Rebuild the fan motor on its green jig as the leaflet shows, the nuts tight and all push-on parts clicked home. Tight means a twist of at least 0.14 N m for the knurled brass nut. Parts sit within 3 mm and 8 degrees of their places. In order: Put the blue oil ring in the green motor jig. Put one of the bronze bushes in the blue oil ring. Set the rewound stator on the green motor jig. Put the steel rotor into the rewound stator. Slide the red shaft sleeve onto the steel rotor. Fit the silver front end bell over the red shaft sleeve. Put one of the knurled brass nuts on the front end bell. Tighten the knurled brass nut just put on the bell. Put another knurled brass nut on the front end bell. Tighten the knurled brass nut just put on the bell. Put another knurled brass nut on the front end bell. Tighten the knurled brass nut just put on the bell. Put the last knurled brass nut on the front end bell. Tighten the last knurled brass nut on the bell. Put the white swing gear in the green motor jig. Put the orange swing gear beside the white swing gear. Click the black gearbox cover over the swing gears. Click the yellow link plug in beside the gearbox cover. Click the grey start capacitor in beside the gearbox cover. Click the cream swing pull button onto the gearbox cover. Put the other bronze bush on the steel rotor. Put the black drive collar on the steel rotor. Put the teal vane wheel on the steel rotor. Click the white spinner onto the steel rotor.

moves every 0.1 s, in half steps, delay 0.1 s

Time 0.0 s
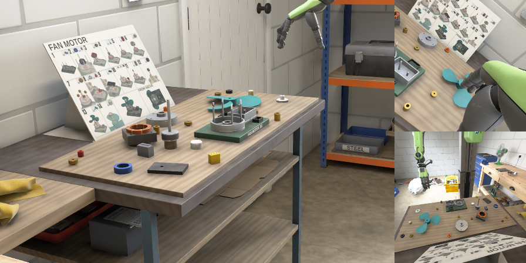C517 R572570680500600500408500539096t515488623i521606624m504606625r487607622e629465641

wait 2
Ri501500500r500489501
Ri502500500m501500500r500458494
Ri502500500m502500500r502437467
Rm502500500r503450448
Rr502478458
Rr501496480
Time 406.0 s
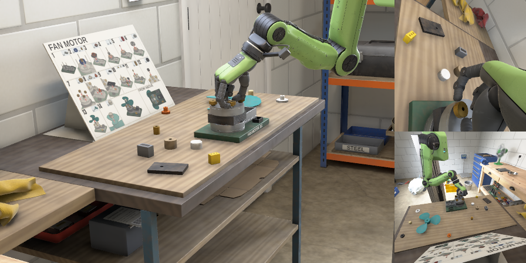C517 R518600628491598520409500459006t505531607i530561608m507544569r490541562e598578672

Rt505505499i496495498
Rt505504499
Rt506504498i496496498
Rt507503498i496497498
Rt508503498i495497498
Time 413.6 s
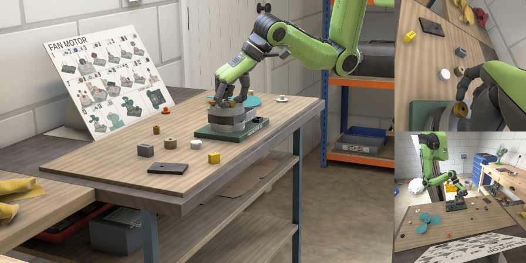C517 R518600628491598520409500459009t506529607i529563609m507544569r490541562e598578672

Rt504507499i497493498
Rt505507499i495493498
Rt505505499i496495498
Rt505504498i496496498
Rt506503498i496496498
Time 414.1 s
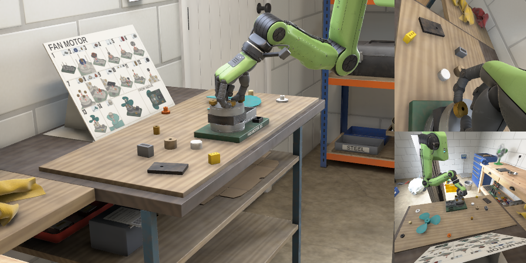C517 R518600629491598520409500459003t507534607i528559608m507544569r490541562e598578672

Rt507503498i495497498
Rt508503498i495497498
Rt509503497i495496497
Rt508503497i495495497
Rt508504497
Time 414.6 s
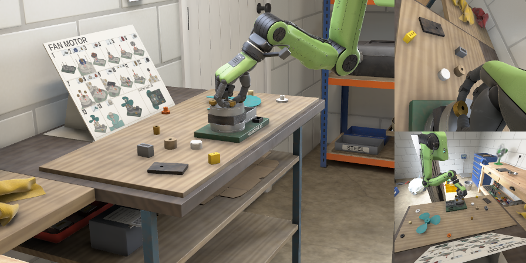C517 R519600629491598520409500459006t513532607i521563609m507544569r490541562e598578672

Rt506504498
Rt503498500i500500499
Rt502496500i500503499
Rt501497500
Rt496498500i504502500
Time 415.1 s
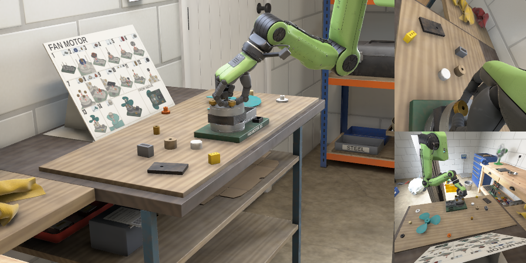C517 R519600629491598520409500459011t519529607i518565608m507544569r490541562e598578672

Rt490501500i509499500
Rt487502500i512497500
Rt489504500i508495500
Rt496505500i503495500
Rt502506499i498493499
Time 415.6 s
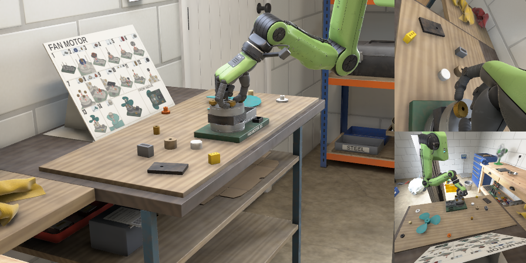C517 R518600628491598520409500459009t506530607i529563608m507544569r490541562e598578672

Rt505507499i496493498
Rt505505499i496495498
Rt505504499i496496498
Rt505503498i496496498
Rt506503498i495497498
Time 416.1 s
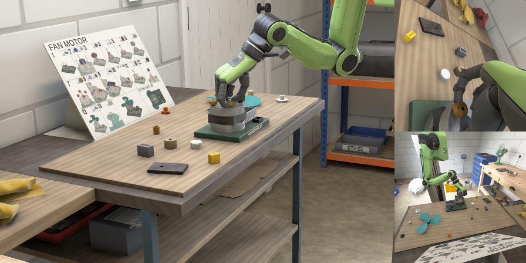C517 R518600629491598520409500459003t508533607i527559609m507544569r490541562e598578672

Rt507503498i495497498
Rt508503498i495496498
Rt508503497i495495497
Rt508504497
hold
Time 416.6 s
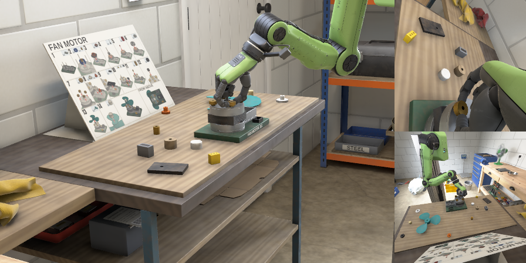C517 R519600629491598520409500459007t515532607i519563609m507544569r490541562e598578672

Rt503498500i499499499
Rt503497500i500503499
Rt502496500i500503499
R498500498t498498499i502502499
Rt492500500i507500500
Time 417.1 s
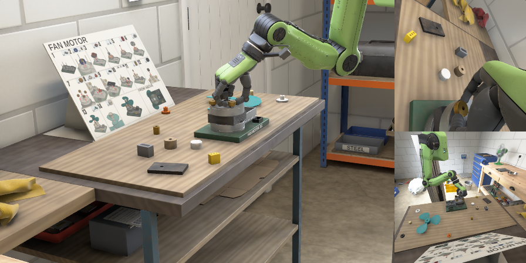C517 R519600628491598520409500459011t519528607i517565608m507544569r490541562e598578672

Rt488502500i511497500
Rt488503500i510496500
Rt493504500i505495500
Rt500506499i500494499
Rt504507499i496493498
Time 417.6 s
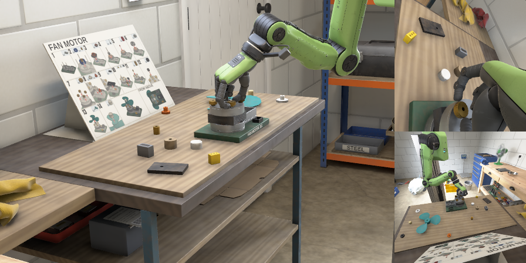C517 R518600628491598520409500459007t505530607i530562608m507544569r490541562e598578672

Rt506506499i496494498
R500500500
R500500500t505504498i496496498
Rt506503498i496497498
Rt507503498i495497498
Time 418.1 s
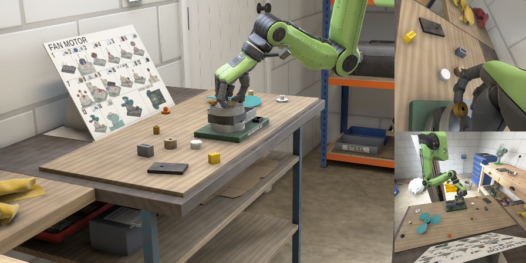C517 R518600628491598520409500459003t508533607i527559608m507544569r490541562e598578672

Rt508503498i495497498
Rt508503498i495496498
Rt508503497i496495497
hold
Rt504499499i498499499
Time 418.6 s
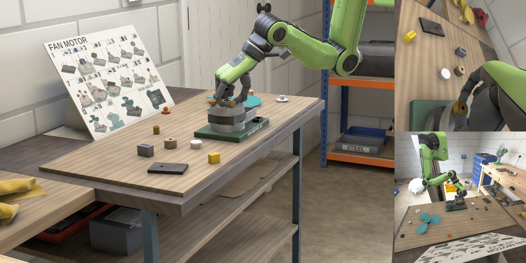C517 R519600629491598520409500459006t515532607i520563609m507544569r490541562e598578672

Rt502498500i499501499
Rt502496500i499503499
Rt500497500i501503499
Rt495499500i505502500
Rt489501500i510499500
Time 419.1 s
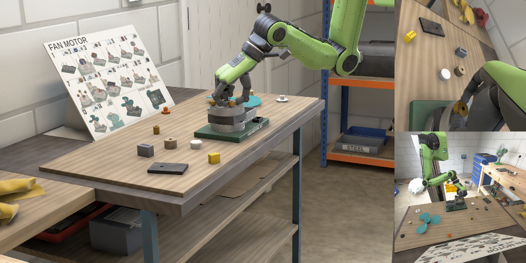C517 R518600628491598520409500459012t519528607i518566608m507544569r490541562e598578672

Rt487503500i511496500
Rt491504500i507495500
Rt498505499i502494499
Rt503507499i497493499
Rt505507498i496493498
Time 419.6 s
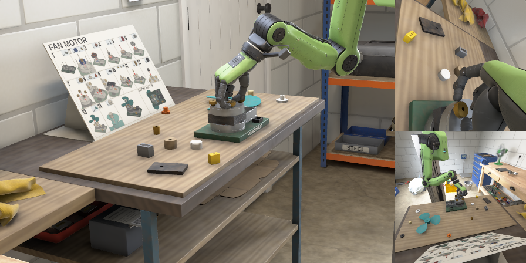C517 R518600628491598520409500459006t505532607i530561608m507544569r490541562e598578672

Rt505505499
Rt505504499i497496498
Rt506504498i496496498
Rt506503498i495497498
Rt507503498i494497498
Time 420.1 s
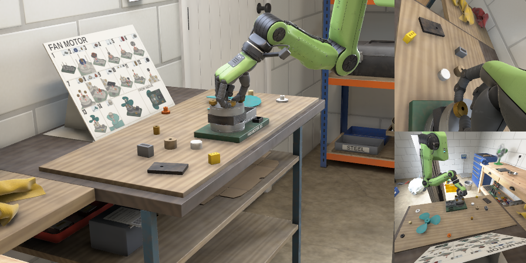C517 R519600629491598520409500459004t509533607i526560609m507544569r490541562e598578672

Rt508503498i494496498
Rt508503497i495495497
Rt508504497i497494497
Ri499494497
Rt503498500i499500499
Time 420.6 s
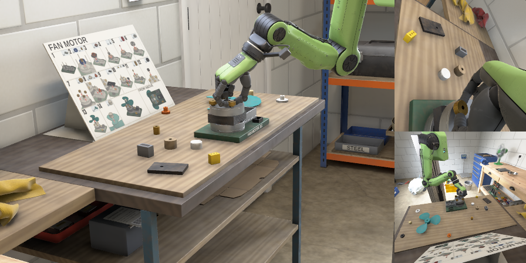C517 R519600629491598520409500459007t517531607i518563609m507544569r490541562e598578672

Rt503497500i500503499
Rt502497500i500503499
Rt497498499i503502499
Rt491500500i508500500
Rt487502500i511497500
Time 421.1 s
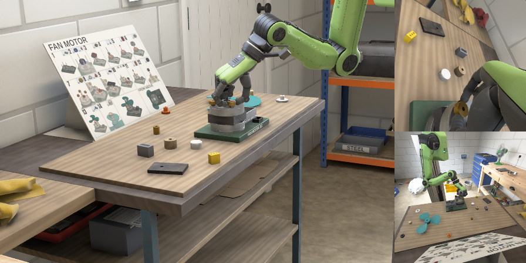C517 R519600628491598520409500459012t517528606i519566608m507544569r490541562e598578672

Rt489503500i510496500
Rt495504500i504495500
Rt501506499i499493499
Rt505508499i496492498
Rt505506499i496494498
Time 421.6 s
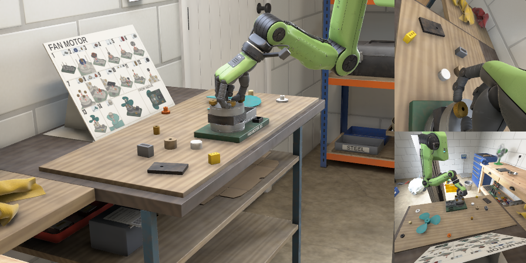C517 R518600629491598520409500459003t507533607i529558608m507544569r490541562e598578672

Rt505504499
Rt505503498i496497498
Rt506503498i495497498
Rt507503498i495497498
Rt508503498i495496498
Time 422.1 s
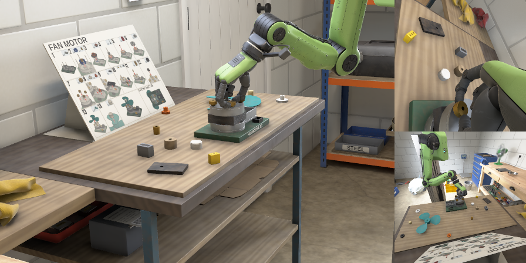C517 R519600629491598520409500459004t510533607i524561609m507544569r490541562e598578672

Rt508503498i495496498
Rt508503497i496495497
hold
Rt503498499i498499499
Rt502497500i499502499
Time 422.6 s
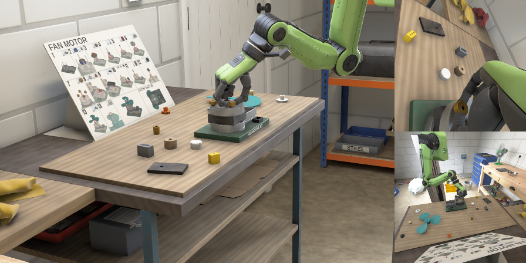C517 R519600629491598520409500459007t518531607i518563609m507544569r490541562e598578672

Rt502497500i500504499
Rt499498500i501503499
Rt493499500i506501500
Rt488501500i510498500
Rt487503500i511495500
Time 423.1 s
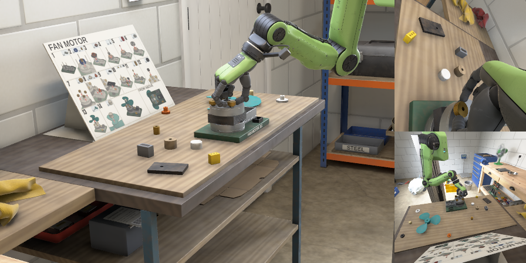C517 R518600628491598520409500459012t512528607i524566608m507544569r490541562e598578672

Rt492504500i506495500
Rt499506499i501494499
Rt504507499i497493499
Rt505507498i496493498
Rt505505499
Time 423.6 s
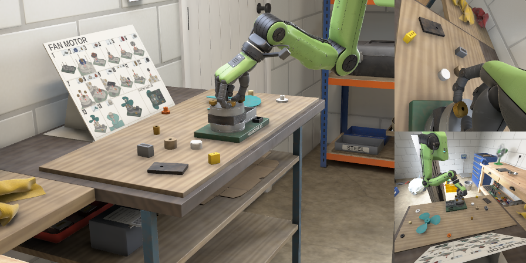C517 R518600629491598520409500459003t506534607i529558608m507544569r490541562e598578672

Rt505504499i496496498
Rt506503498i495497498
Rt507503498i495497498
Rt508503498i495497498
Rt509503497i495496497
Rt508503497i495495497
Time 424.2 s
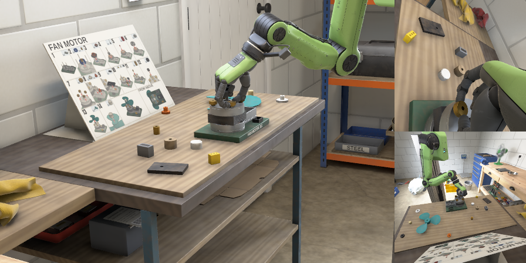C517 R519600629491598520409500459005t511533607i523562609m507544569r490541562e598578672

Rt508504497
R498500498t506504498
Rt504498500i500500499
Rt502497500i499503499
R498500498t501497500i500503499
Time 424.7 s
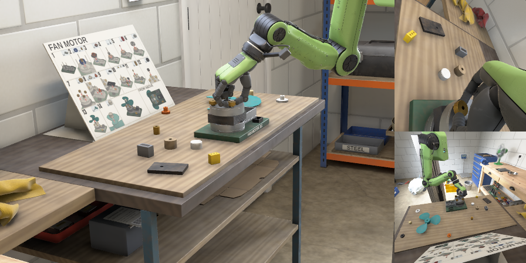C517 R519600629491598520409500459008t519530607i518564609m507544569r490541562e598578672

Rt496498500i504502500
Rt490500500i509499500
Rt487502500i512496500
Rt490504500
Rt496505499i503495499
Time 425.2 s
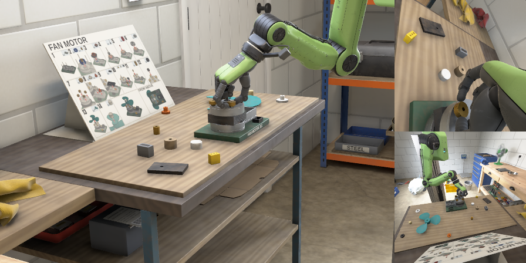C517 R518600628491598520409500459010t508529607i528563608m507544569r490541562e598578672

Rt502507499i498493499
Rt505507498i496492498
Rt505505499i496495499
R500500500t505504499
Rt505504498i496497498
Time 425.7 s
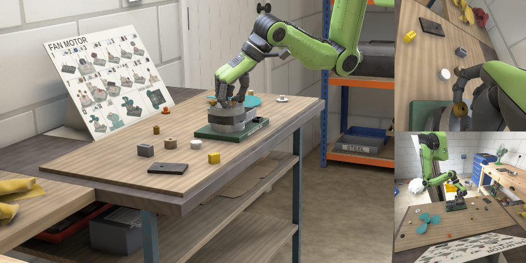C517 R518600628491598520409500459003t507533607i528558608m507544569r490541562e598578672

Rt506503498i495497498
Rt507503498
Rt508503498i495496498
Rt508503497i495496497
Rt508503497
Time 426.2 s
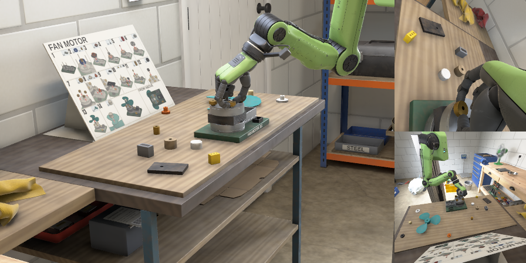C517 R519600629491598520409500459005t512533607i523562609m507544569r490541562e598578672

Ri498494497
Rt503498499i499499499
Rt502497500i499502500
Rt501497500i499504499
Rt498498500i502503499
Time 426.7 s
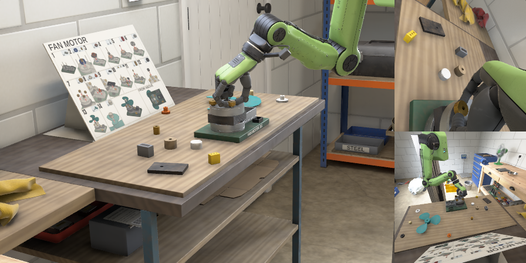C517 R519600629491598520409500459010t519529607i518564609m507544569r490541562e598578672

Rt492500500i507501500
Rt488502500i511497500
Rt488503500i510495500
Rt493504500i505495500
Rt500505499i500494499
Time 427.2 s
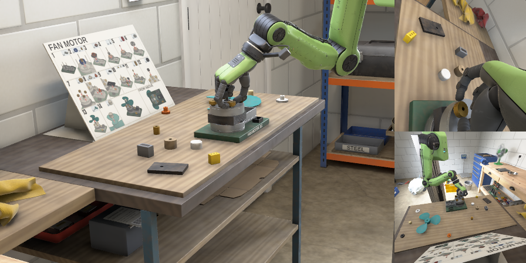C517 R518600628491598520409500459008t506530607i529563608m507544569r490541562e598578672

Rt504507499i496493498
Rt506506499i496494498
hold
Rt505504498i496496498
Rt506503498
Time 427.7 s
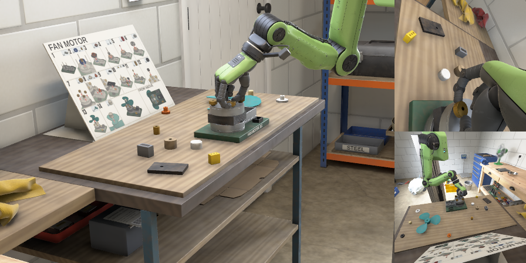C517 R518600629491598520409500459003t508533607i527559608m507544569r490541562e598578672

Rt507503498i495497498
Rt508503498i494497498
Rt509503498i494496498
Rt509503498i496495498
hold
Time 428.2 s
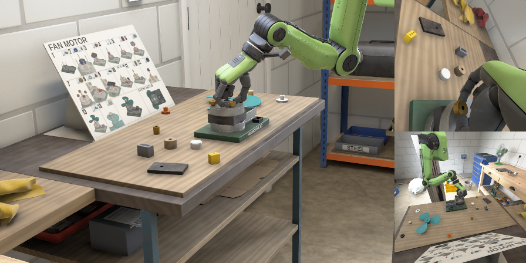C517 R519600629491598520409500459007t515532607i519563610m507544569r490541562e598578672

Rt504499499i499499499
Rt503498499i499501499
Rt502497500i499503499
Rt500497500i500503499
Rt495499500i505502500
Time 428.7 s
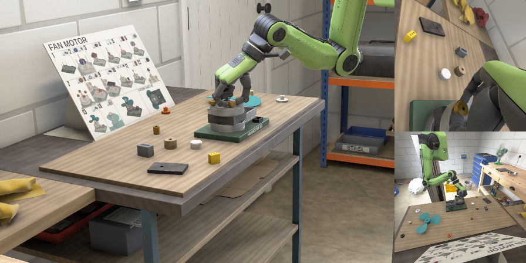C517 R519600628491598520409500459012t519528607i517566609m507544569r490541562e598578672

Rt490501500i510499500
Rt487503500i511496500
Rt491504500i508495500
Rt497505499i502494499
Rt503507499i497493498
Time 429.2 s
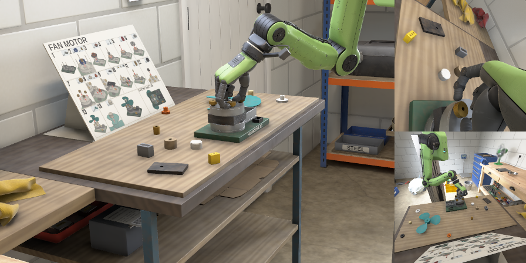C517 R518600628491598520409500459007t505531607i530562609m507544569r490541562e598578672

Rt505507499i495492498
Rt505505499i496495498
Rt505504498
Rt505503498i496497498
Rt507503498i496497498
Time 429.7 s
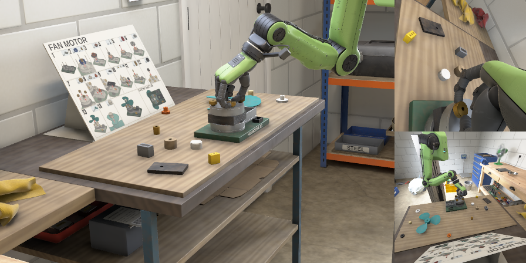C517 R518600628491598520409500459003t508533607i527559608m507544569r490541562e598578672

Rt508503498i495497498
Rt508503498i495496498
Rt508503497i495495497
Rt507504497
Rt506504497
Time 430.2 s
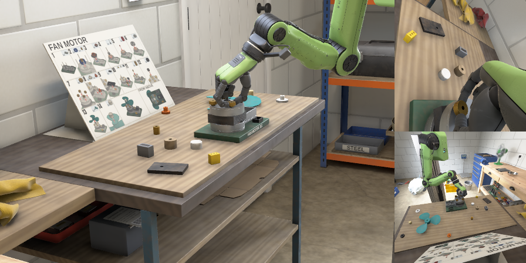C517 R519600629491598520409500459007t516532607i519563609m507544569r490541562e598578672

Rt503498499i499500499
Rt502497499i499503499
Rt501497500i499504499
Rt497498500i503503500
Rt491500500i508500500
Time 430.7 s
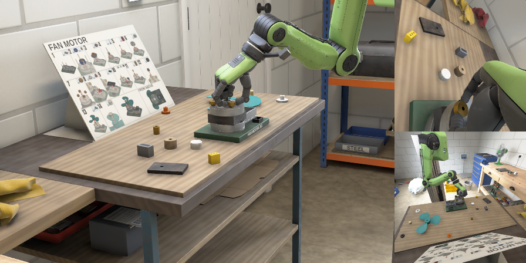C517 R519600628491598520409500459012t519528606i517566608m507544569r490541562e598578672

Rt487502500i511496500
Rt488503500i509495500
Rt495504500i504495499
Rt501506500i499494499
Rt505508499i496493498
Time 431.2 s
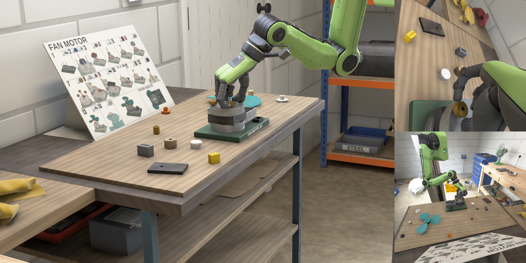C517 R518600628491598520409500459005t506532607i529560608m507544569r490541562e598578672

Rt505506499
Rt505504499
Rt505504498i496496498
Rt506503498i495496498
Rt507503498i495497498
Rt508503498i495496498
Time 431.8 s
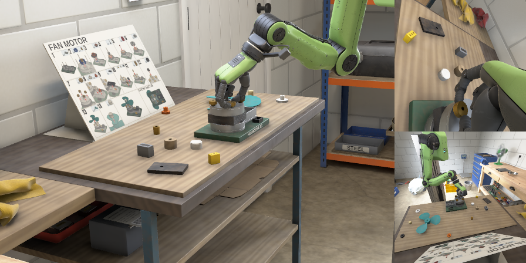C517 R519600629491598520409500459004t509533607i525560609m507544569r490541562e598578672

Rt508503497i495496497
Rt508503497
Rt507504498i498494498
Rt504498500i499499500
Rt503497500i499502500
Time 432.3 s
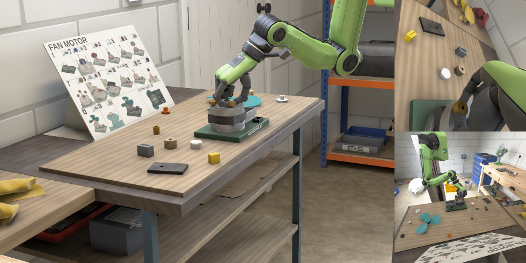C517 R519600629491598520409500459007t517531607i518563609m507544569r490541562e598578672

Rt502497500i499503499
Rt499498500i501503499
Rt494499499i506501499
Rt489501500i511498500
Rt487503500i511495500
